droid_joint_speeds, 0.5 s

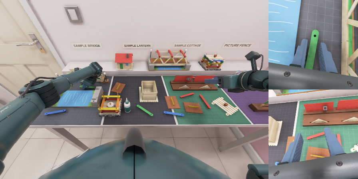R joints 100 95 -104 125 -114 41 29, 467 -374 205, 75 16 -64, 20 -98 0, 44. L joints 70 20 -84 41 -140 88 112, 620 362 19, 7 63 -77, 100 -9 1, 24. Torso joints 386. Base. Head 0 46. Camera 110 0 513, 69 0 -72, 0 -100 0

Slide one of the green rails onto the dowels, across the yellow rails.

[0.00, 0.00, 0.00, 0.00, 0.00, 0.00, 0.00, 0.60, 0.00, 0.00, 0.00, -0.01, 0.00, 0.00, 0.00, 0.93, 0.000, 0.000, 0.000, 0.000, 0.00, 0.00]
